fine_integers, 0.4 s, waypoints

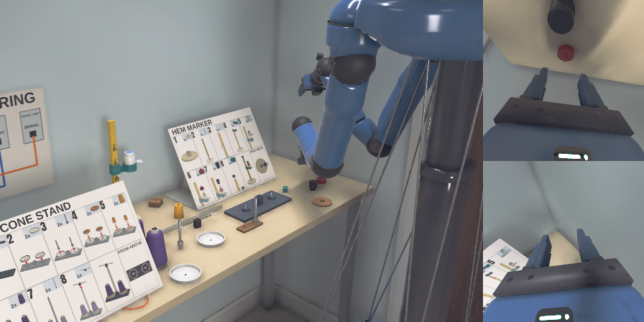R 559 -264 339, 67 -47 -57, -58 -82 0, 52. L 447 -215 81, 1 -59 -81, 100 1 0, 59. Base. Camera -643 1391 822, 64 -68 -36, -73 -69 1
55932,-26387,33860,24402,-7760,12811,5152,44721,-21530,8075,18521,18629,-6022,5928,0,0,0

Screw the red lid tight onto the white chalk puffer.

55940,-26396,33851,24403,-7761,12809,5151,44716,-23120,2011,18558,18715,-6033,5328,2,-16,-2
